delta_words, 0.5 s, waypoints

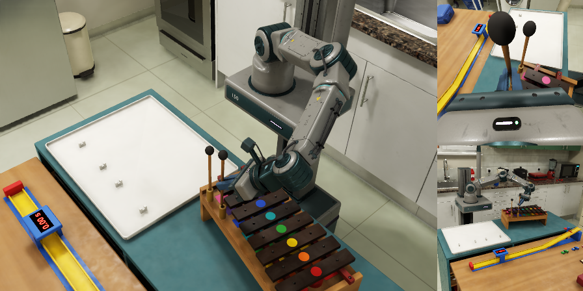R 10 921 844, -67 62 40, 52 0 86, 6. Base. Camera 1181, 0 68 73, 100 0 0

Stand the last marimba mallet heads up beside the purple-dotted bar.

R right 1 down 10 tipaway 1 tipright 2 close 6 B500500500
